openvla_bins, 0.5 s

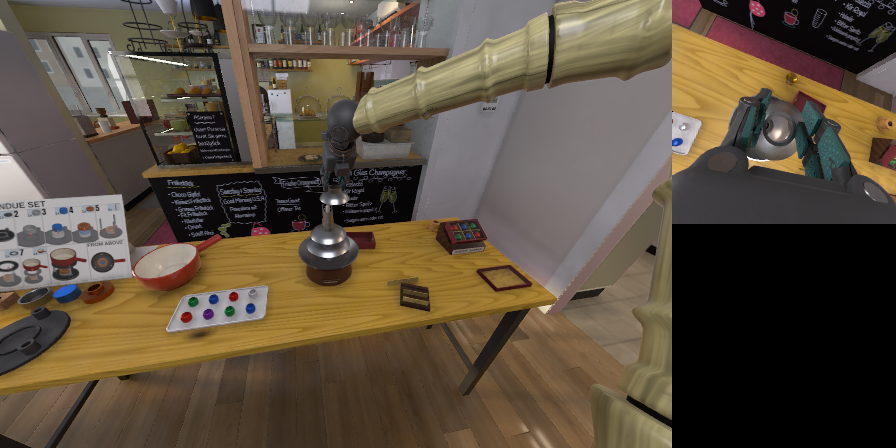R -8 -134 705, -13 40 91, 97 -13 20, 42. Base. Camera 1444, 0 -85 -53

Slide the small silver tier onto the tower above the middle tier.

111 163 147 128 116 119 75 128 128 128
